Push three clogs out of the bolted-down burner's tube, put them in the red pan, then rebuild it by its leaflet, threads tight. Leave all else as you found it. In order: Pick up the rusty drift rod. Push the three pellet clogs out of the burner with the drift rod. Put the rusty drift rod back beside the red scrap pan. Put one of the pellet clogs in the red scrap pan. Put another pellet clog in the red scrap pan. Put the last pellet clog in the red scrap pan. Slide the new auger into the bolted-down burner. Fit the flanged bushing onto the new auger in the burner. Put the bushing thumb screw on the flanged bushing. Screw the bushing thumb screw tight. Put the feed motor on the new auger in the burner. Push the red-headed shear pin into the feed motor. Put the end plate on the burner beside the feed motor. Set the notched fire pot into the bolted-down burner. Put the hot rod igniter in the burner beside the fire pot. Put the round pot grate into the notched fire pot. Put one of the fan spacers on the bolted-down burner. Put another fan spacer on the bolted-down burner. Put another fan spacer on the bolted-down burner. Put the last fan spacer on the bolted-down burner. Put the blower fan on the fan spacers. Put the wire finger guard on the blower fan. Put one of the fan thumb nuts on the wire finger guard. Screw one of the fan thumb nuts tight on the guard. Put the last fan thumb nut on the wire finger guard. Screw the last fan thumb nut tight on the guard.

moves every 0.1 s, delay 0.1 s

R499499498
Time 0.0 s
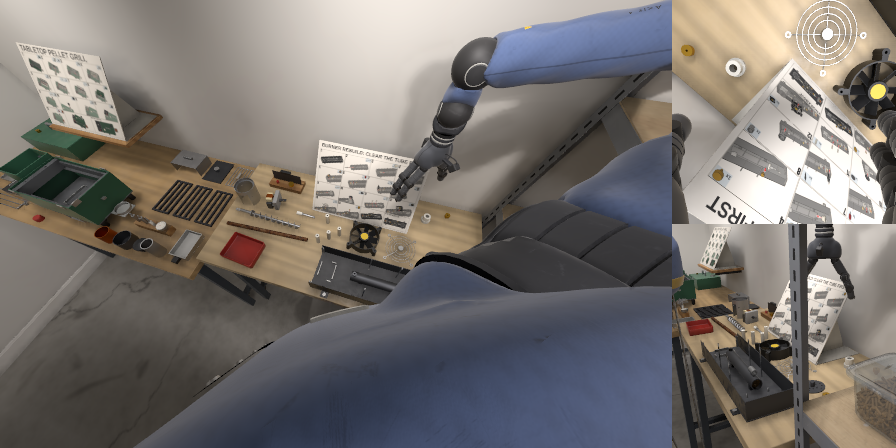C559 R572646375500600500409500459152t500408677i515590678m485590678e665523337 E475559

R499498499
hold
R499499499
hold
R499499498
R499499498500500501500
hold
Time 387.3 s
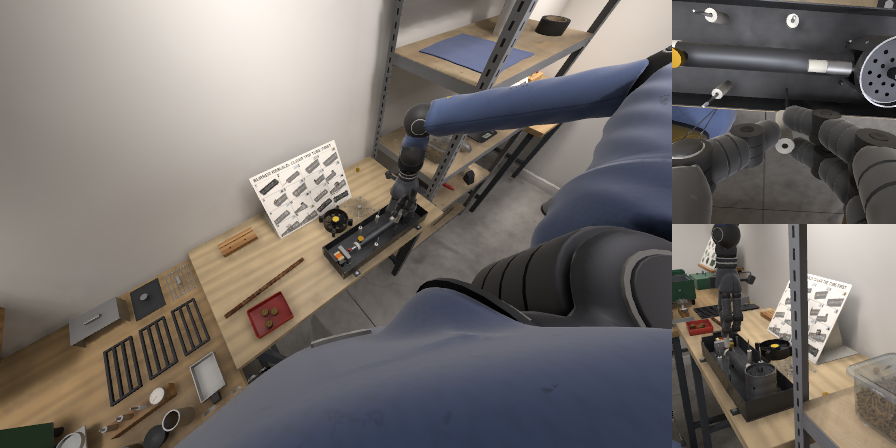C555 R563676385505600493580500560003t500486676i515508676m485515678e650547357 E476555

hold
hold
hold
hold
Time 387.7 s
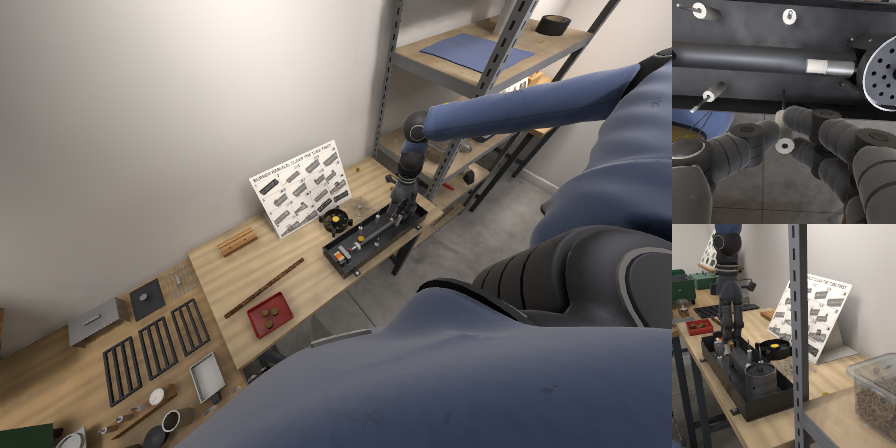C555 R564679385505600493580500560003t500486676i515508676m485515678e650548356 E476555

hold
R498502499501500497500
R497505499501500494500
R498504499
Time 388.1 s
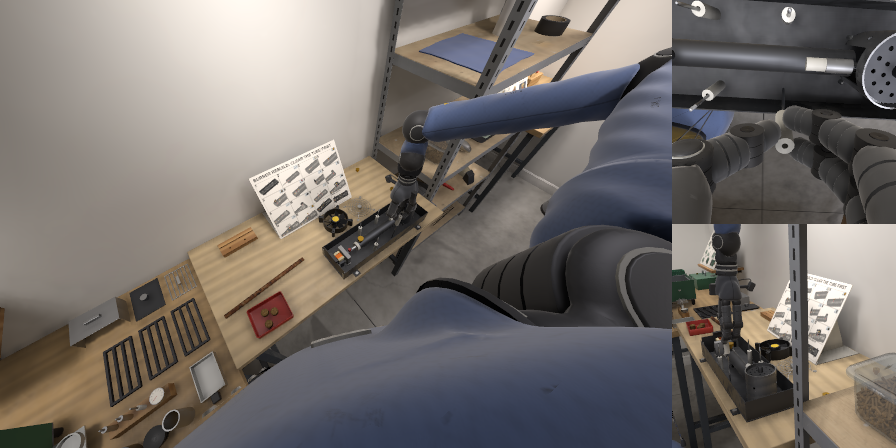C555 R563680385508599494580497560003t500486676i515508676m485515678e646548360 E476555

R499500498
hold
hold
hold
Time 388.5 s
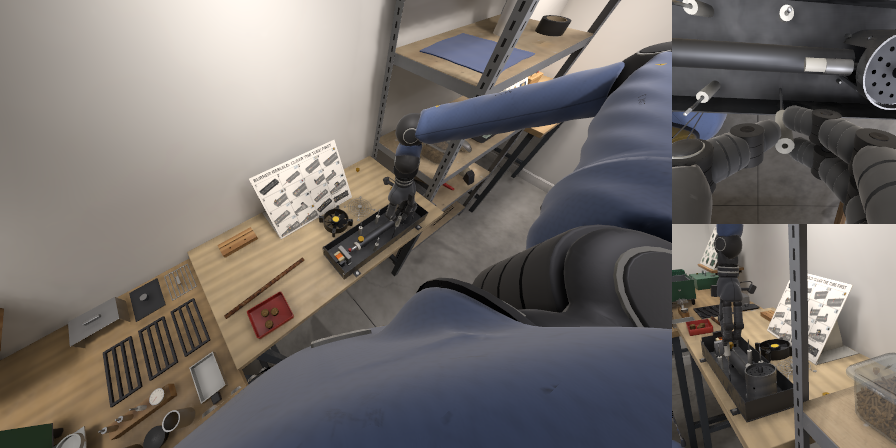C555 R563680385511599494580495560003t500486676i515508676m485515678e646548360 E476555

hold
R499500499
R499502499
R499503499
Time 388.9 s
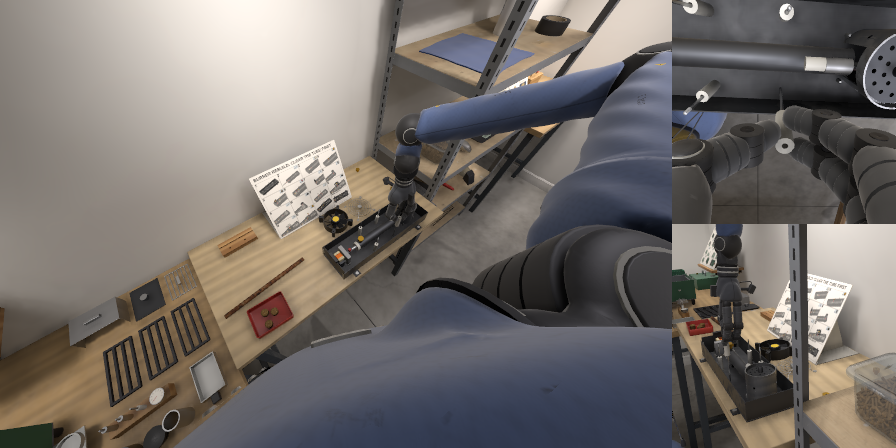C555 R563681385511599494580495560003t500486676i515508676m485515678e645548361 E476555

R499502498
R500502498m500490496
R499503498
R499502499
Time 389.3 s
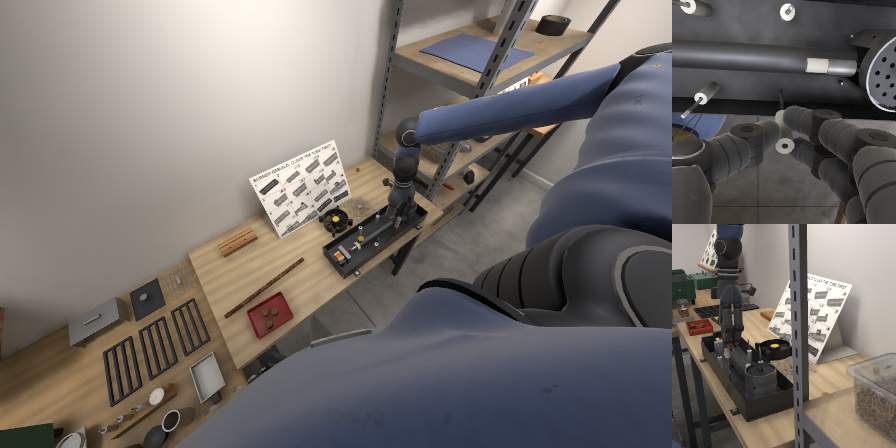C555 R563683385511599494580495560003t500486676i515508676m485515678e645549361 E476555

hold
hold
hold
R500509498
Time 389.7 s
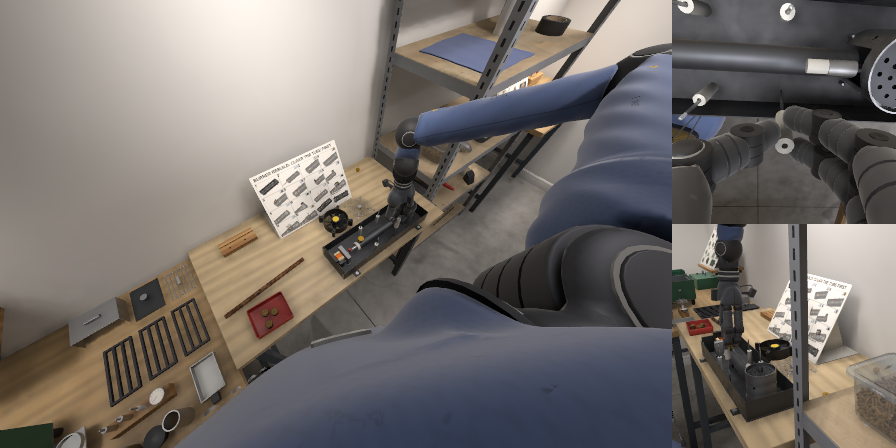C555 R563683385511599494580495560003t500486676i515508676m485515678e645549361 E476555

R500520499e494506506
R499526499
R499526499
R500527498
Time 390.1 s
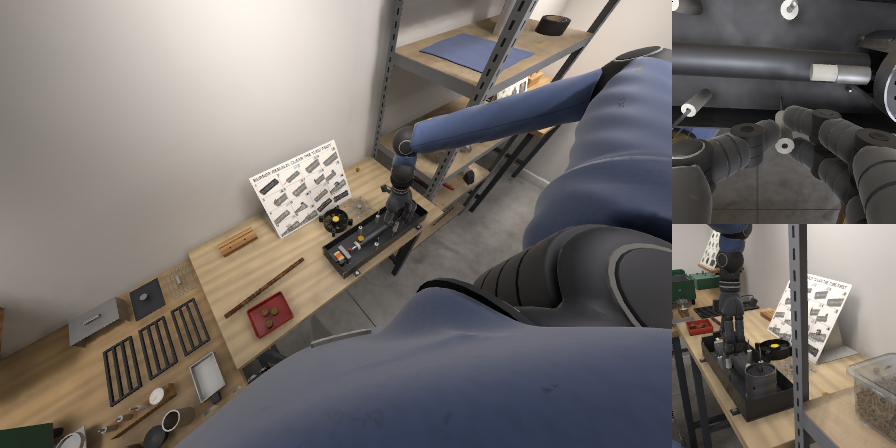C555 R563694385511599494580495560003t500486676i515508676m485515678e641552364 E476555

R500526498
R499524499
R499520499
R499511498
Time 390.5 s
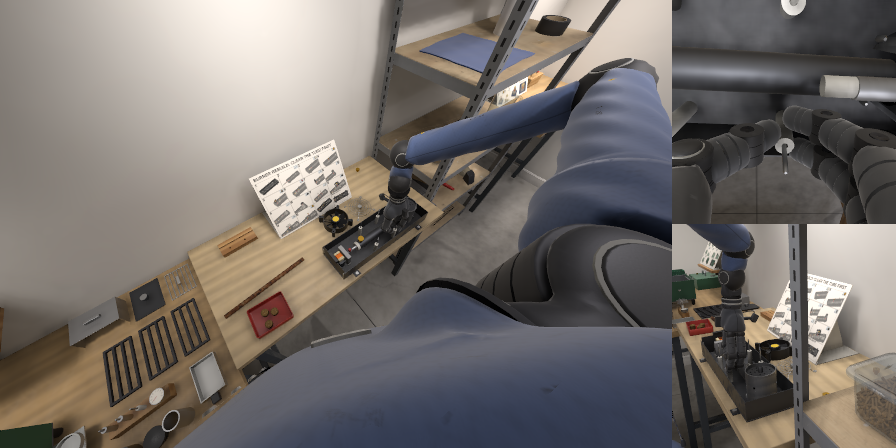C555 R563705385511599494580495560003t500486676i515508676m485515678e638557367 E476555

R500502499t500504499m500492497
Rt500501500m500497499
Rt500499500i500501500m500501500
Rt500498500i500502500m500502500
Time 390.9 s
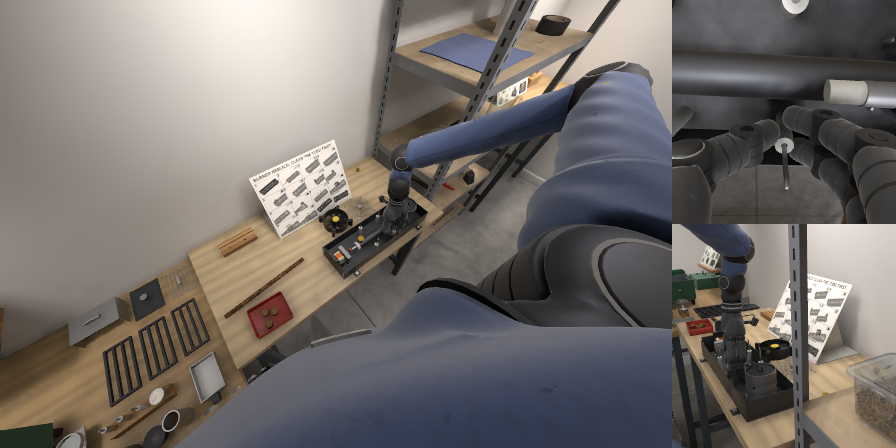C555 R563706385511599494580495560005t500485676i515508676m485515679e638557367 E476555

Rt500497499i500504500m500503499
Rt500496499i500505500m500504499
Rt500494500i500509501m500506500
Ri500509502m500504500
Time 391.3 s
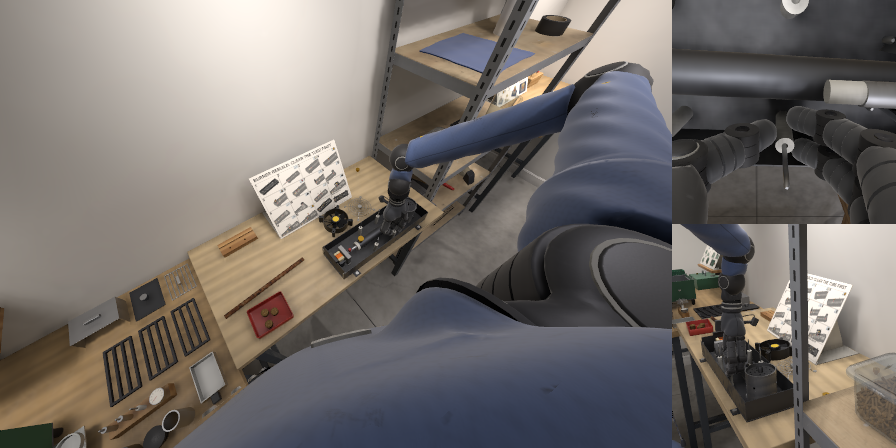C555 R563706385511599494580495560013t500480675i515513676m485519678e638557367 E476555

Rt500497501
Ri500504502
Ri500502501
hold
Ri500501500
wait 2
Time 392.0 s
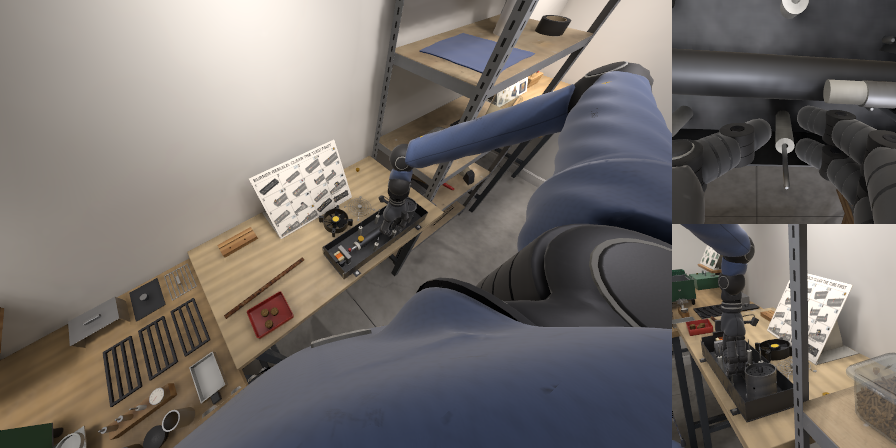C555 R563706385511599494580495560021t500477676i515521678m485522678e638557367 E476555

R499487498
R499476499
R500468499
R498466499t500495500i500505500m500504500
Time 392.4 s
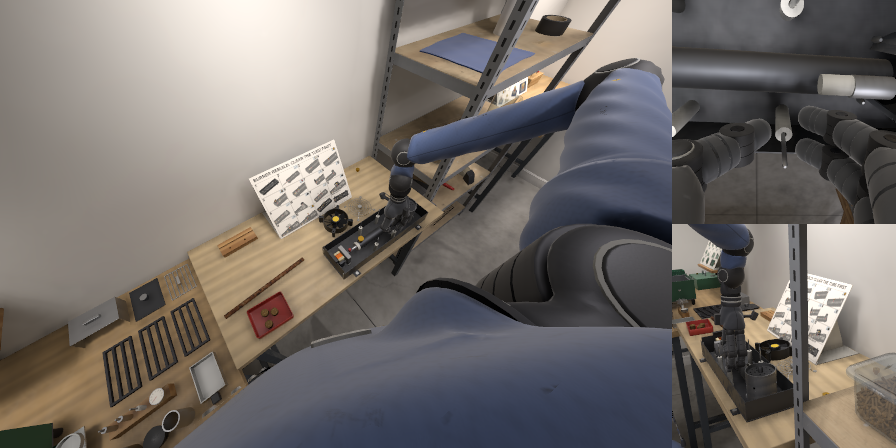C555 R563698385510599494580495560022t500477676i515521678m485522678e642554364 E476555

R493473505t500487500i500513500m500513500
R487483511t500479500i500521500m500521500
R483494516500500500500t500474500i500525500m500526500
R481500518t500473500i500528500m500528500
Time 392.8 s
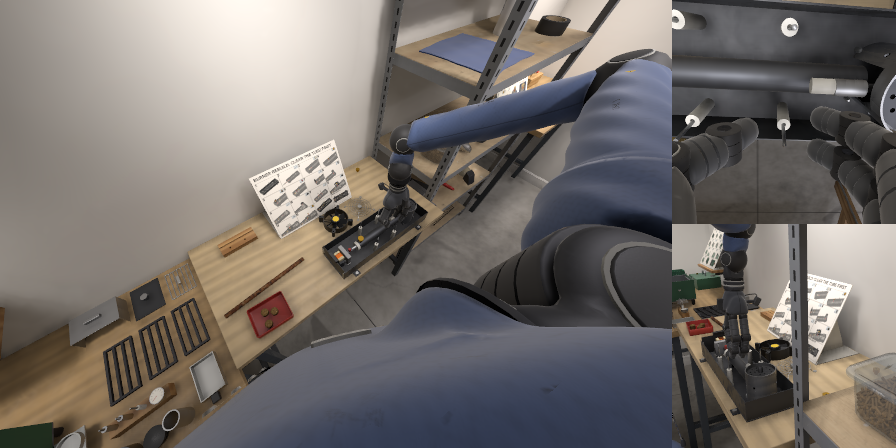C555 R559690390510599494580495560059t500458677i515539678m485540678e639552367 E476555

R481502518501500501500t500472500i500528500m500528500
R482501517t500475500i500529500m500526500
R482501516501500501500t500480500i500521500m500521500
R481502516501500502500t500490499i500512499
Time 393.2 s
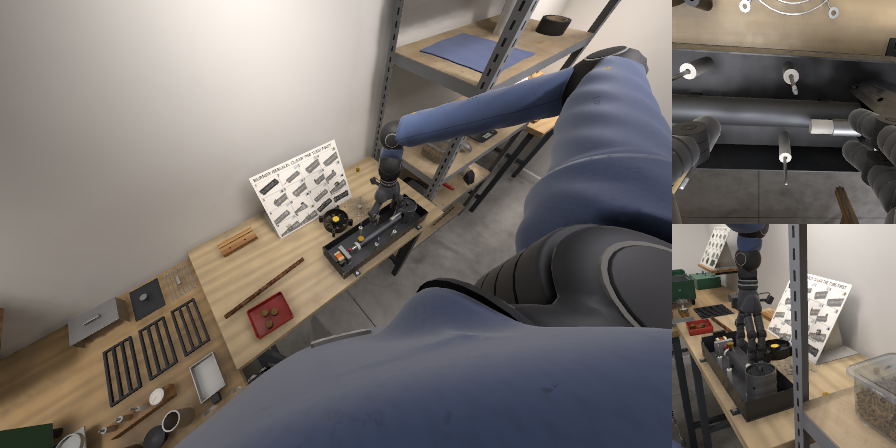C555 R551691398509599495580496560122t500427677i515573679m485571679e632553372 E476555

R480502516t500494499e484500511
R478502514502500501500t500497500
R476501512502500501500t500498500
R476502509501500502500t500497500
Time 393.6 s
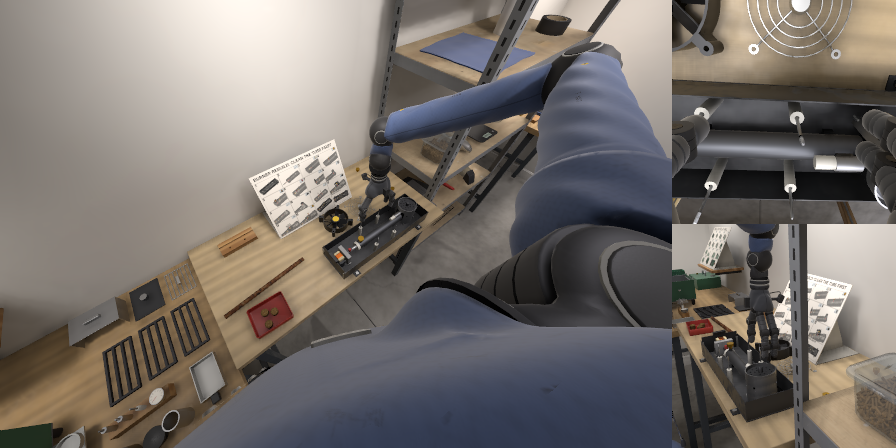C555 R542693404507600496580497560133t500422677i515577678m485577679e624553377 E476555

R476502508
R475502506501500502500
R474501504
R474501501501500501500
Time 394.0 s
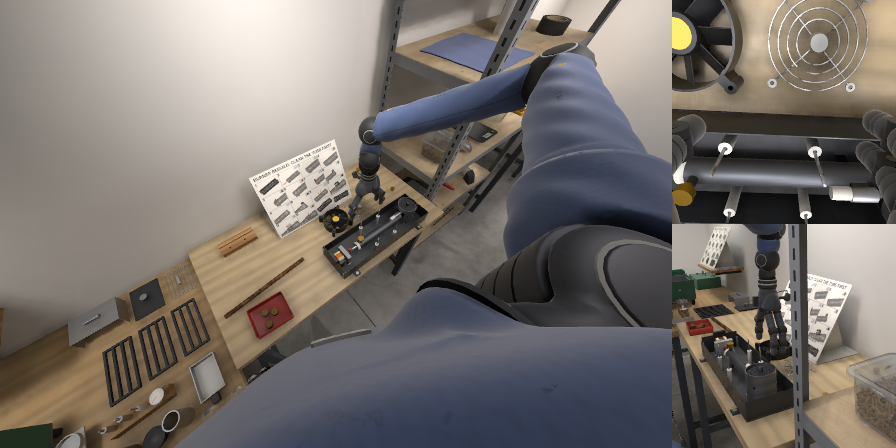C555 R531694408505600497580498560134t500421677i515577678m485577679e616554381 E476555

R474502499501500501500
R473502497501500501500
R473501496501500501500e482504508
R473501496501500502500e481502508
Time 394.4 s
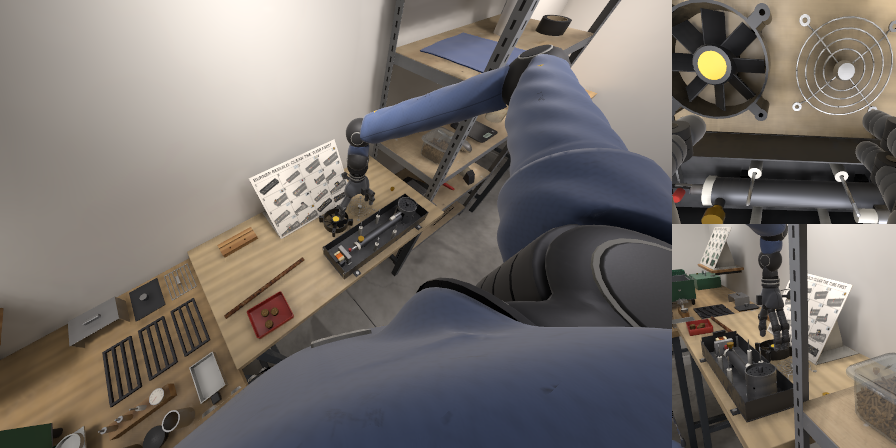C555 R520696407504600498580498560134t500421677i515577678m485577679e608556385 E476555

R474502496
R474502495501500501500
R474501495501500501500
R474501494501500501500
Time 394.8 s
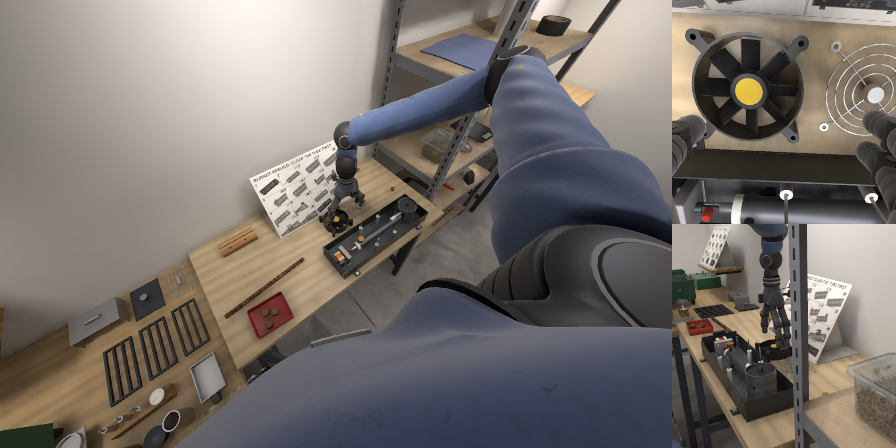C555 R509697406502600499580499560134t500421677i515577678m485577679e599558389 E476555

R476501495501500501500
R479500496501500501500
R488499498501500501500
R495499498
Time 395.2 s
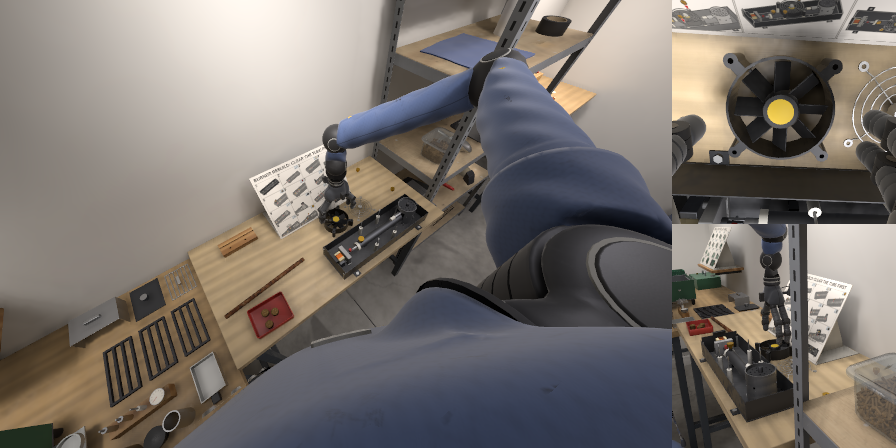C555 R501698405501600500580499560134t500421677i515577678m485577679e594559391 E476555

hold
hold
R500507499
R499517499
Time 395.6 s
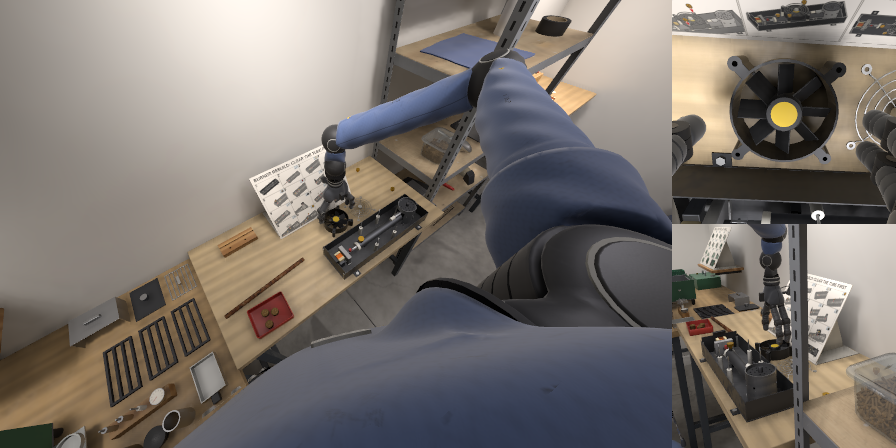C555 R501699405500600500580500560134t500421677i515577678m485577679e593560391 E476555

R499523498
R499523498500500501500
R500519498
R500515498e497508500
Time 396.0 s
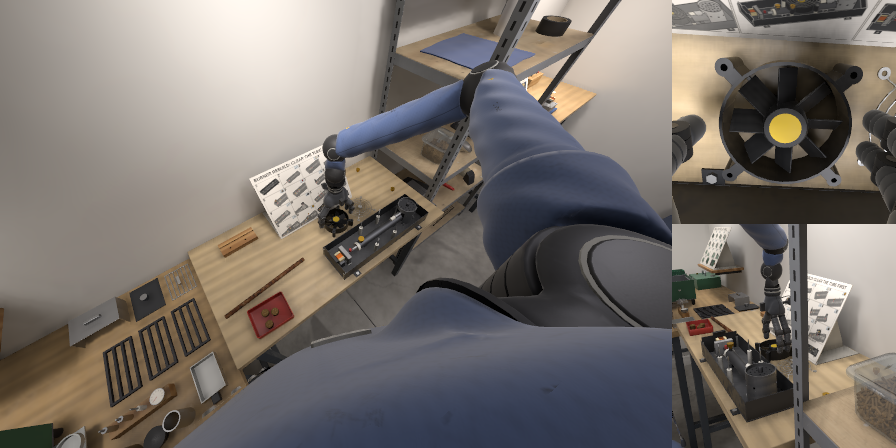C555 R501709405500600499580500560134t500421677i515577678m485577679e592565391 E476555

R500508499
hold
hold
Rt500505500i500495500m500497499
Rt500506500
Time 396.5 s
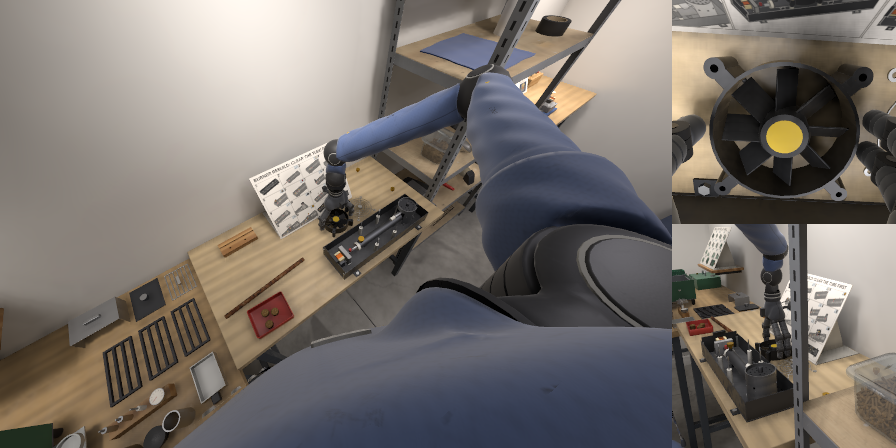C555 R501712405500600500580500560134t500421677i515577678m485577679e591567391 E476555

Ri500495500m500496500
Rt500503500i500494500m500495500
Ri500494500m500494500
Rt500502500i500494500
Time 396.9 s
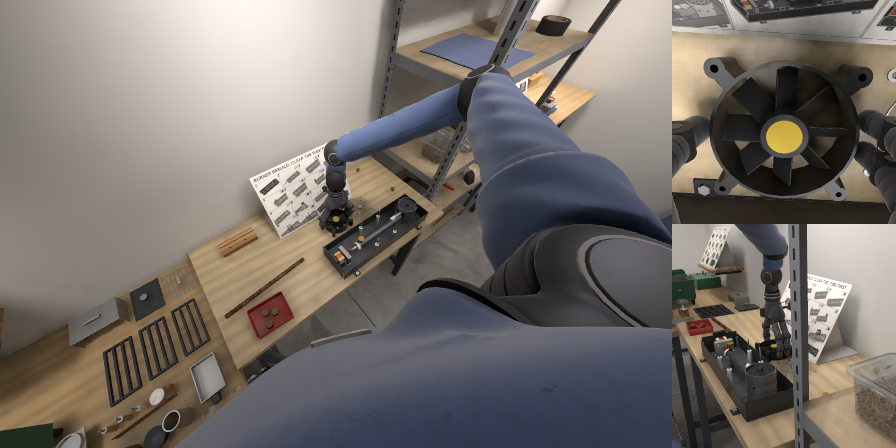C555 R501712405500600500580500560122t500427677i515570678m485572678e591567391 E476555

Rt500502500i500494500m500495500
Rt500503500i500494500m500494500
Rt500503500i500499500m500494500
R499498498t500499500m500494500
Rt500506501i500494501m500496501
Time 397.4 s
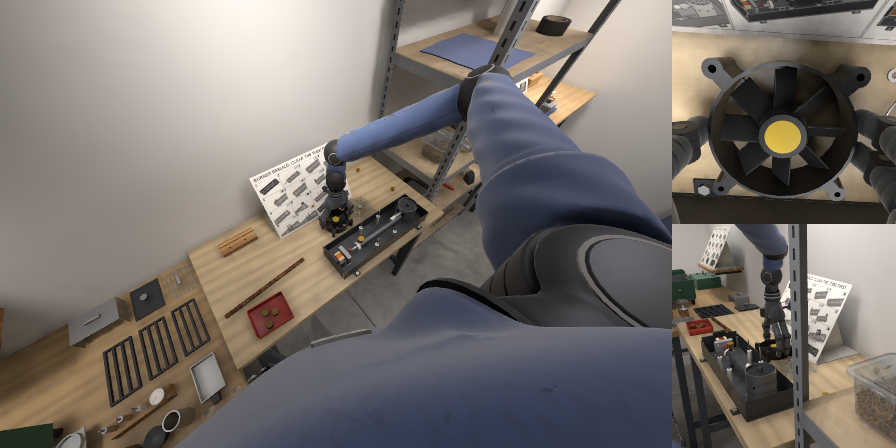C555 R501712405500600500580500560115t500429677i515566678m485565678e591567391 E476555

Rt500513501i500489501m500491501
Rt500520501i500485501m500488501
Rm500487501
Rt500519500i500485500m500485500
Rt500519501
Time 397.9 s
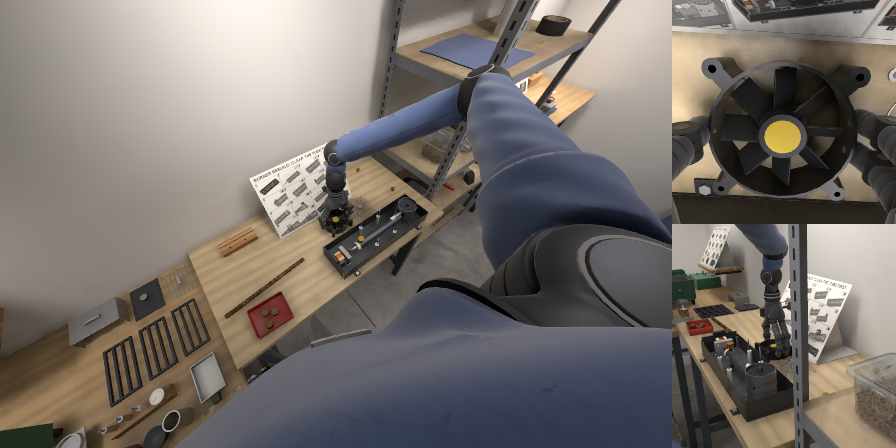C555 R501712405500600500580500560111t500430676i515564678m485564678e591567391 E476555

hold
R500496499
R500487499
R499474499
R499459499
R501450498500502499500
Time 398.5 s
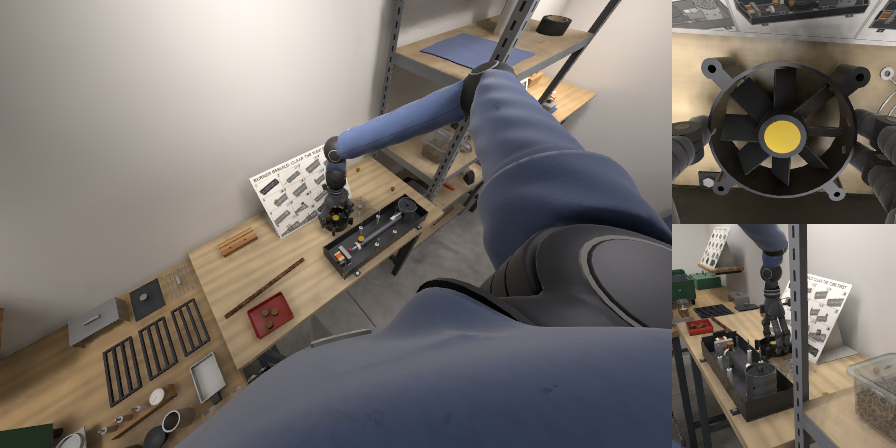C555 R501705405499600500580500560112t500430677i515564678m485564678e594562390 E476555

R508450498500513500500
R516457498500524500500e526480492
R524470498499532499500
R526480498499535499500
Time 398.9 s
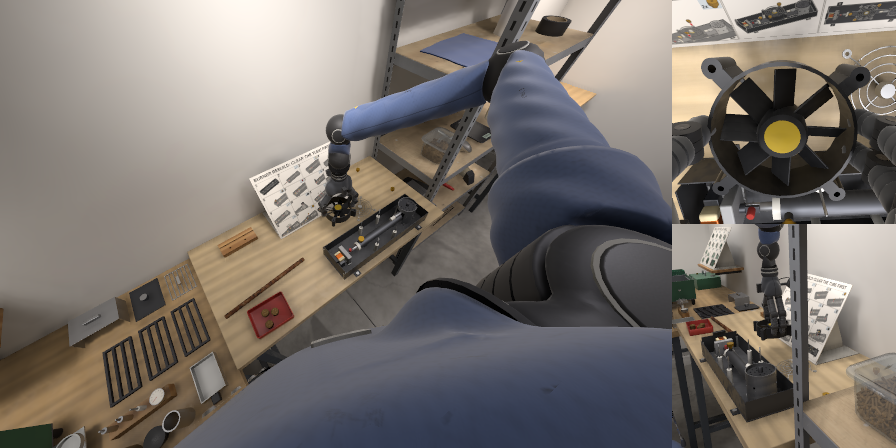C555 R506685405499600501592500539112t500430677i515564678m485564678e604553387 E476555

R528487495499537500500
R530489491500537500500
R535489485500536499500e538501481
R540489478500536499500e540498478
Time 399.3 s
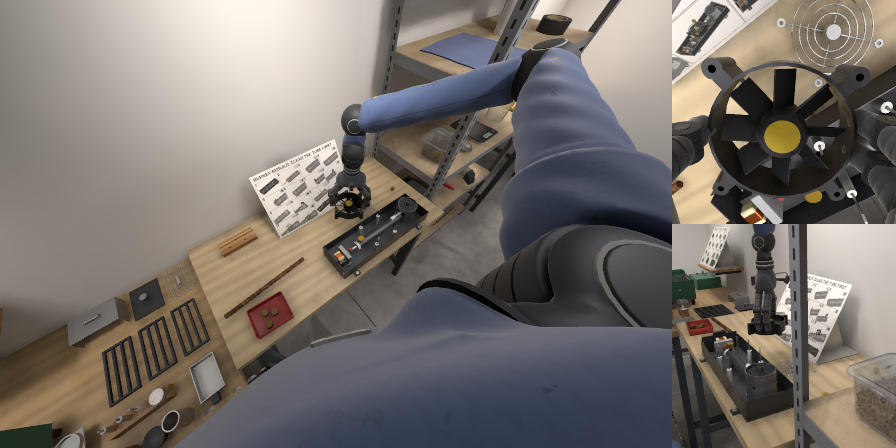C555 R518680402499600501599501484112t500430677i515564678m485564678e618553380 E476555

R544489473500536500500e546499472
R546489470500536500500e548501468
R545491471500534500500e547501466
R539496474499530499500e539502470
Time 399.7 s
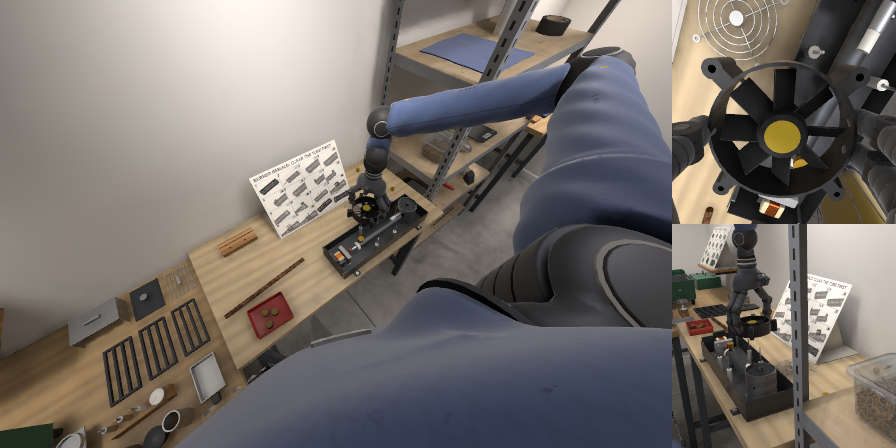C555 R537677391499600501577501436112t500430677i515564678m485564678e638553367 E476555

R524507483499519499500e522505482
R508515493499507499500e506507495
R500512499e499504501
R498503500500500500500
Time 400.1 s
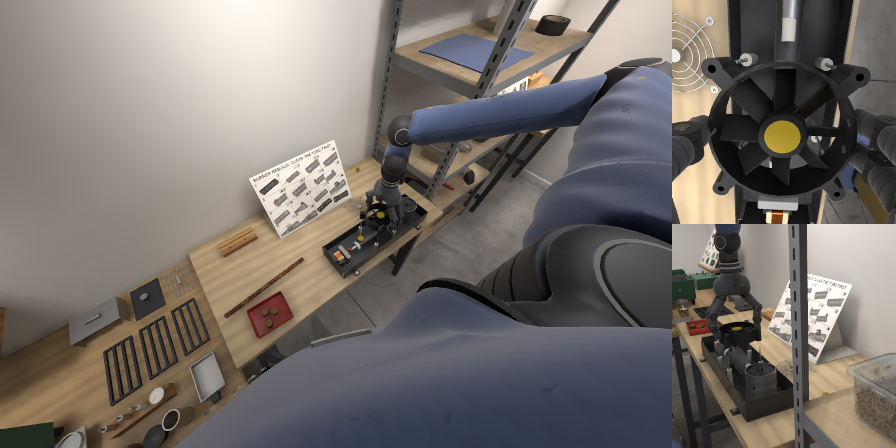C555 R546681386500600500560500420112t500430677i515564678m485564678e642555364 E476555

R499498498
hold
hold
hold
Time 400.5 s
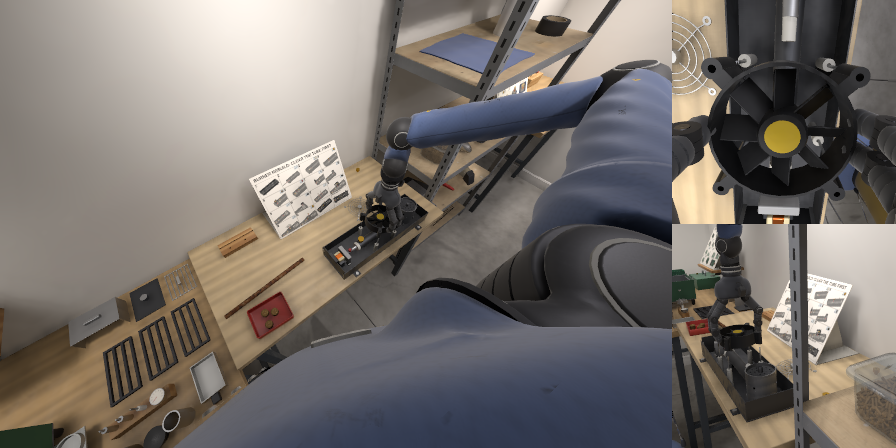C555 R546682386500600500560501420112t500430677i515564678m485564678e643555363 E476555

R500501499
R501503498
R501502498
hold
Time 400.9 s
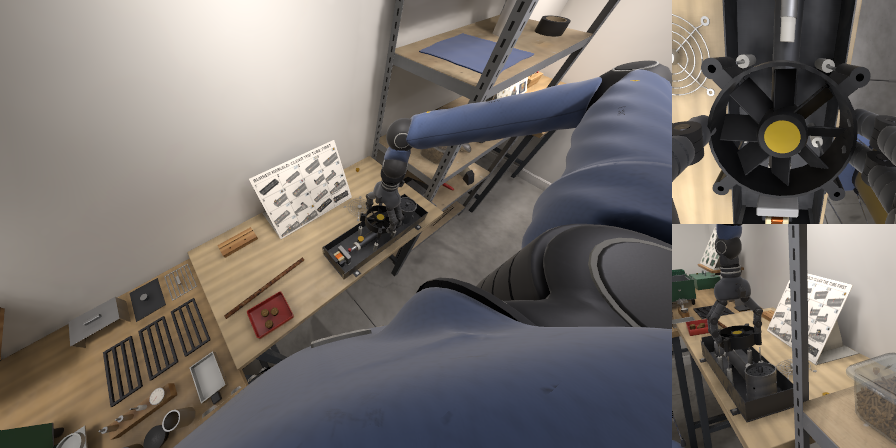C555 R547683386500600500560500420112t500430677i515564678m485564678e643556363 E476555

hold
hold
R499499499
R499501499
R499503498
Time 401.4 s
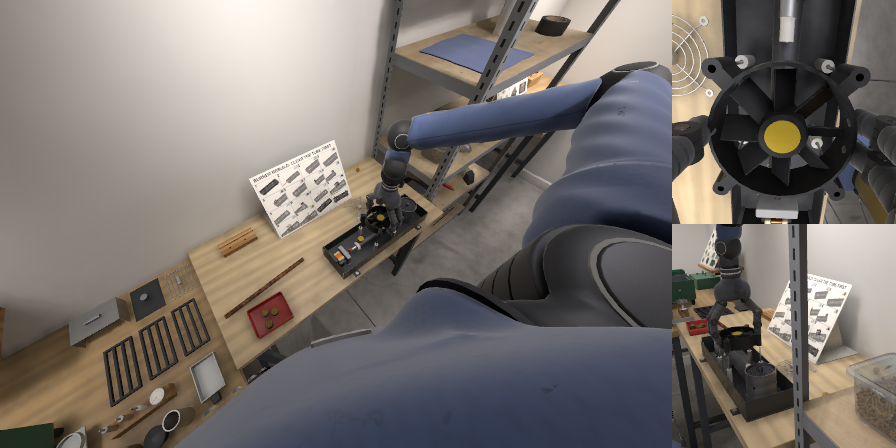C555 R547684386500600500560501420112t500430677i515564678m485564678e643556363 E476555

R499503498
R500502499
R500502499501500500500
R499503499
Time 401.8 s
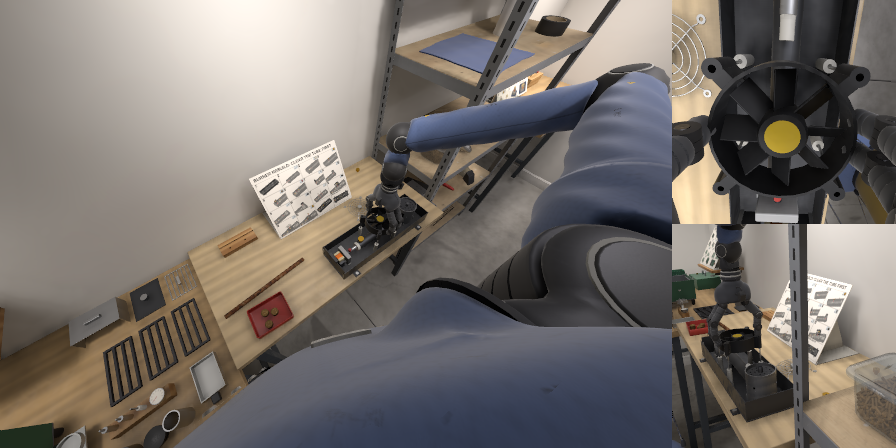C555 R547686386500600501560501420112t500430677i515564678m485564678e643557363 E476555

R499503498
R499502498
hold
hold
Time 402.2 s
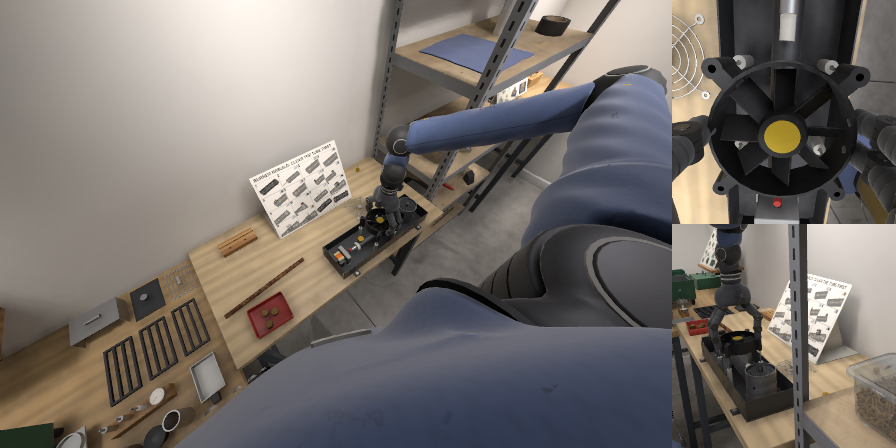C555 R547688386500600501560501420112t500430677i515564678m485564678e642558363 E476555

hold
R500504499
R500510499
R500514499
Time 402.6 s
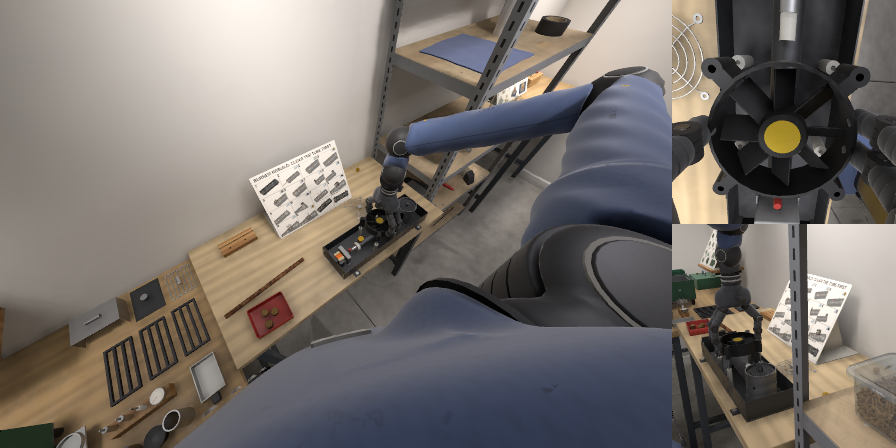C555 R547690386500600501560501420112t500430677i515564678m485564678e642559364 E476555

R499513499
R499513499
R500511499
R500505498
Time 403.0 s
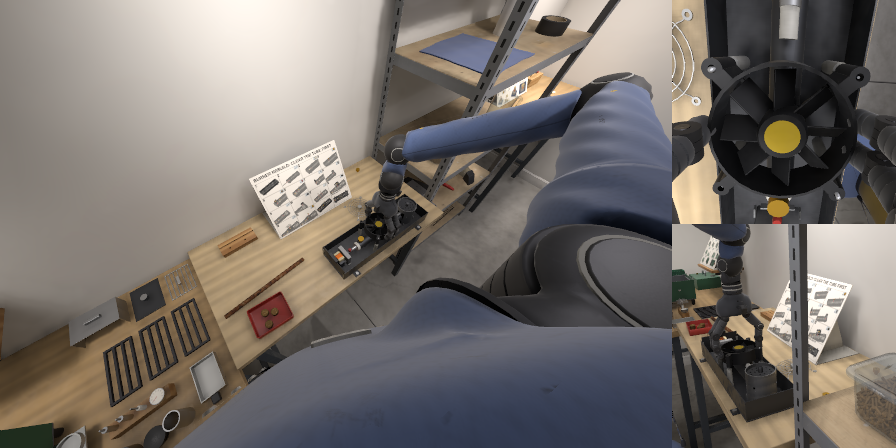C555 R547697386500600501560501420112t500430677i515564678m485564678e641562364 E476555

R499501498t500515501i500489500m500490500
Rt500505500i500496500m500497500
Rt500499500i500501500m500501500
Rt500498500i500502500m500502500
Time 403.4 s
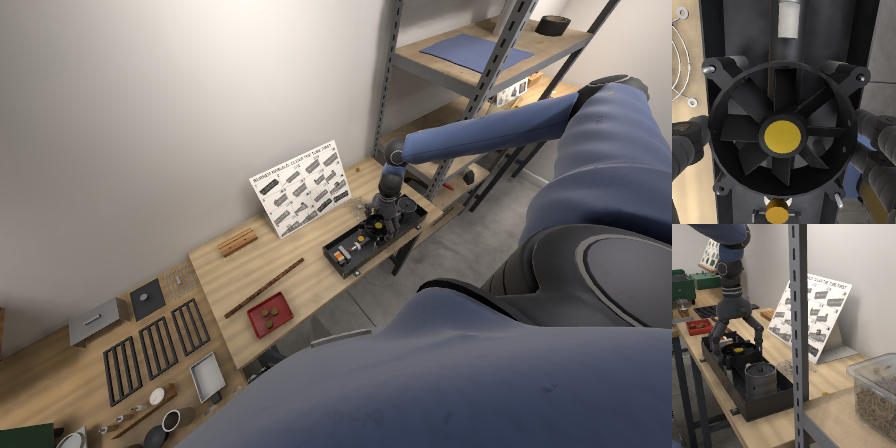C555 R547698386500600501560501420114t500429676i515565678m485565678e641562365 E476555

Rt500497500i500503500m500503500
Rt500496500i500504500m500504500
Rt500494500i500509500m500508500
Rt500497500
Ri500505500
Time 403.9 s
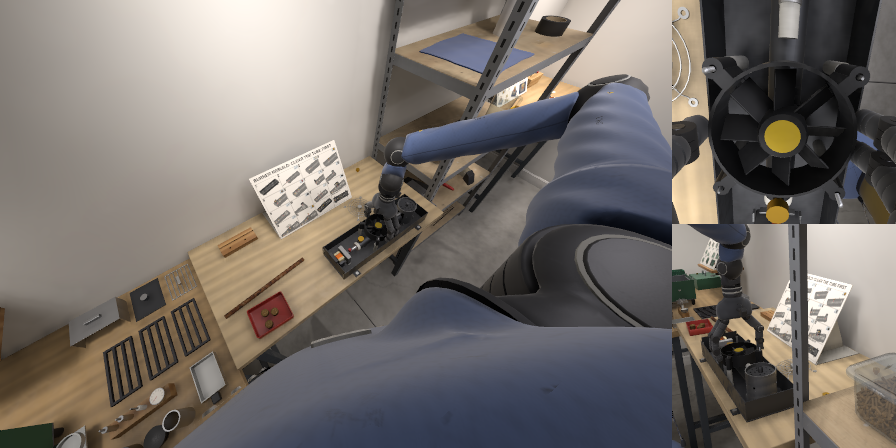C555 R547697386500600501560501420126t500423676i515571678m485571678e641562365 E476555

Rt500501500
hold
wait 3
R500488499
R500477499t500501500e504489497
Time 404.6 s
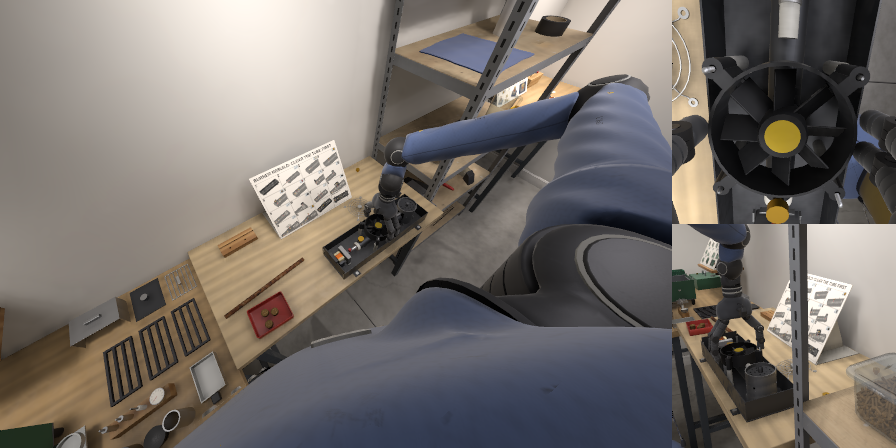C555 R547697386500600501560501420128t500423676i515574678m485574678e641561364 E476555

R499474498
R499478498
R499486498
hold
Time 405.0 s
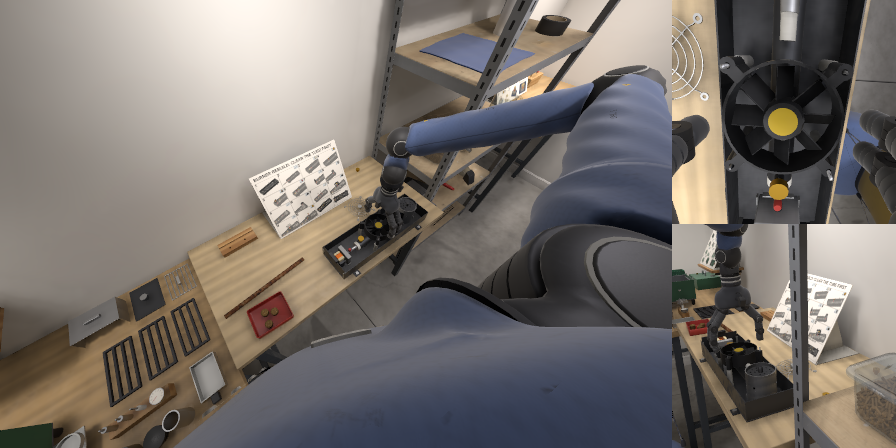C555 R547687386499600501560502420128t500424676i515574678m485574678e643557363 E476555

hold
hold
hold
Rt500497501i500503501m500503501
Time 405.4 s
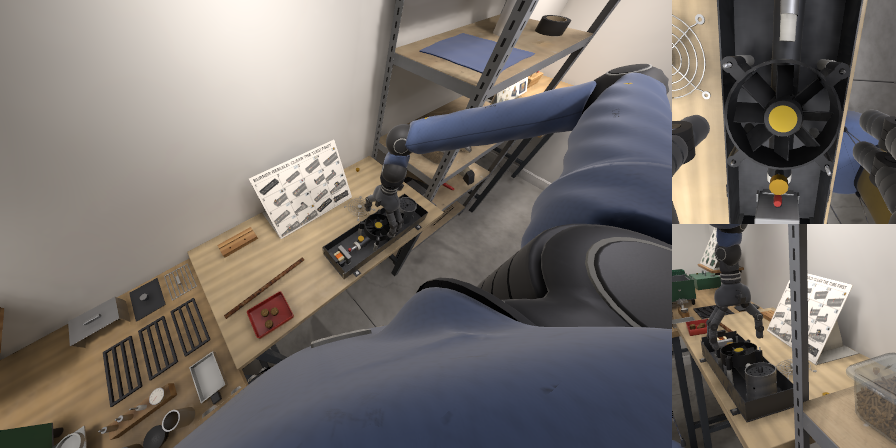C555 R547687386500600501560501420128t500424676i515574678m485574678e643557363 E476555

Rt500493502i500508501m500508501
Rt500488501i500508501m500508501
Rt500488500i500512500m500512500
Rt500493499i500509499m500509499
Rt500495499
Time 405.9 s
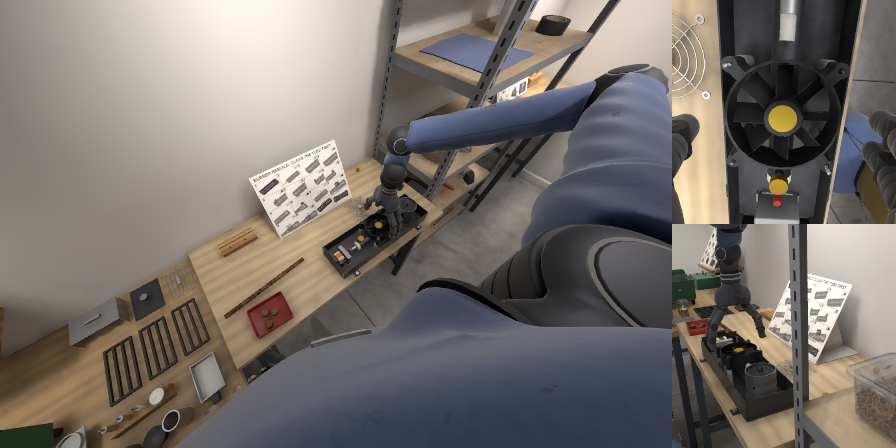C555 R547687386500600501560501420152t500411677i515587679m485587679e643557363 E476555

hold
Rm500501500
R499499500t500505500i500496500m500496500
R496499506500501500500t500513500i500488500m500488500
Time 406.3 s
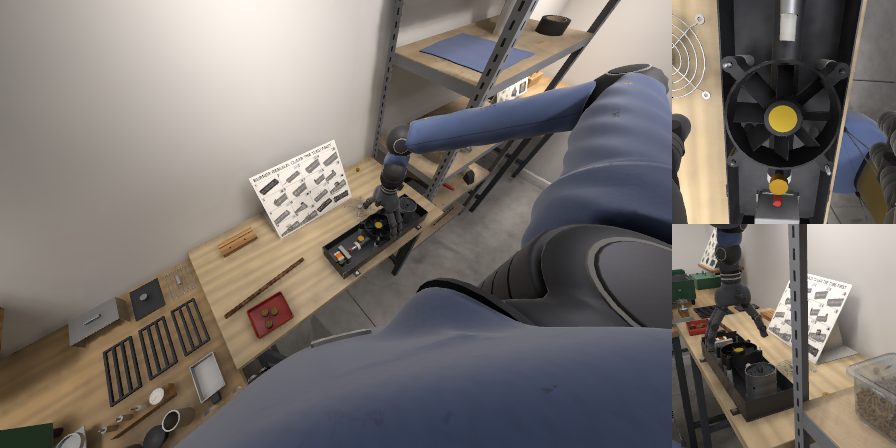C555 R547687386500600501560501420152t500408676i515590678m485590678e642557363 E476555

R493499512500502500500i500488500m500488500
R491500515500502500500t500510500i500489500m500489500
R491500516500502500500t500507500i500489500m500489500
R491500515500502500500t500506500i500489500m500489500
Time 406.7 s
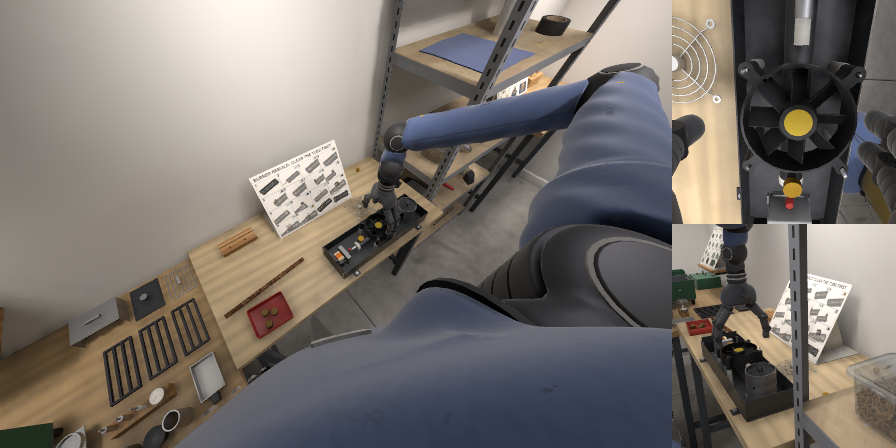C555 R544687392500600501558501418132t500422677i515576678m485576678e639557367 E476555

R492500515500502499500t500506500i500489500m500489500
R491500515500502499500t500506500i500489500m500489500
R490499516501502500500t500507500i500489500m500488500
R491499515501502500500t500508500i500489500m500489500e490500507
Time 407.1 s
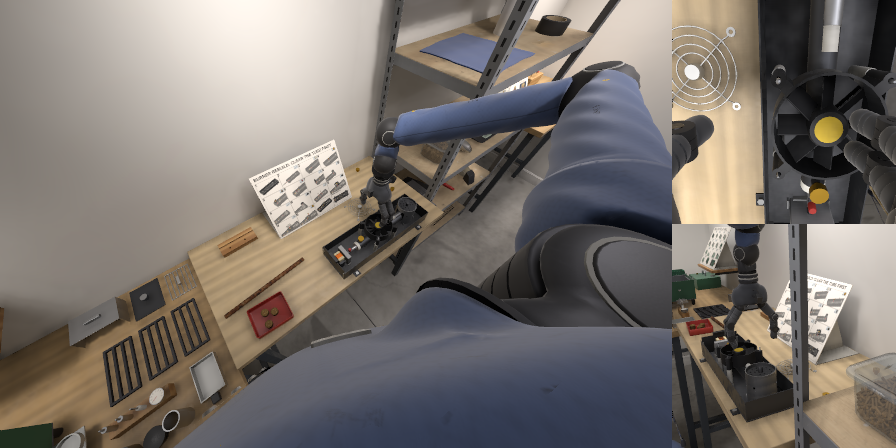C555 R540688399500600500555500417111t500429677i515563678m485563678e634558370 E476555

R491500515500502500500t500509500i500488500m500488500e491499507
R491500515500502500500t500509500i500488499m500488498e490501507
R492500516501503500500t500509500i500488494m500488494e489502507
R491499516t500509500i500488488m500488488e489501507
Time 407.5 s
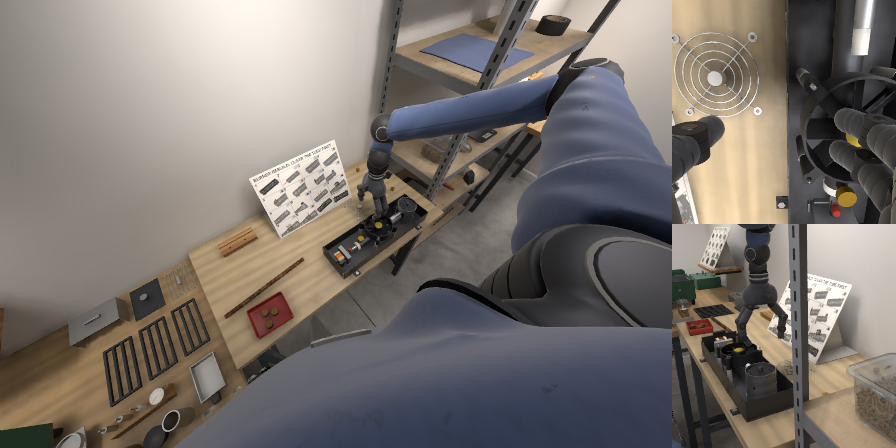C555 R537689406500600500552500415086t500440677i515549678m485548677e629558374 E476555

R491499515500502500500t500509500i500487484m500487484e489501507
R492499516500503500500t500509498i500489487m500489487
R492500516500503500500t500511492i500490493m500490493
R493501516501503500500t500512487i500490498m500490498
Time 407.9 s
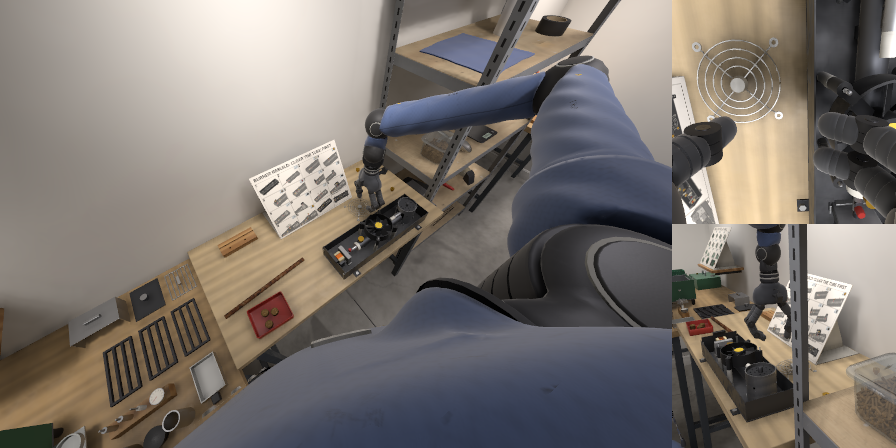C555 R534689413500600500549500413060t500450676i515533661m485532661e624558377 E476555

R495501516501504500500t500513484i500494500m500495500
R496501516500505500500t500512489i500494500m500495500
R496502517500505500500t500509494m500496500
R497505517501505500500t500507498m500497500
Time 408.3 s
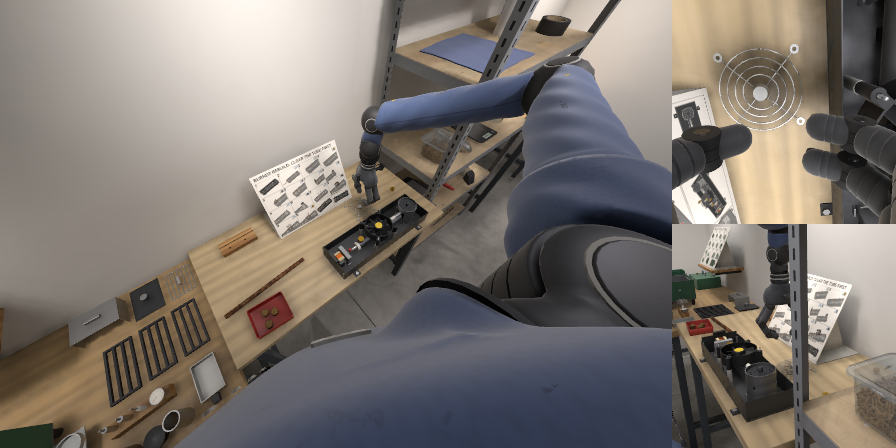C555 R532690421500600500543500410036t500467660i515525661m485525660e619559379 E476555

R497507515501505500500t500505500
R498510511500504500500t500505500
R499513507t500503499i500499499m500499499e490505505
R499516503501501500500t500504499i500497499m500498499e493507503
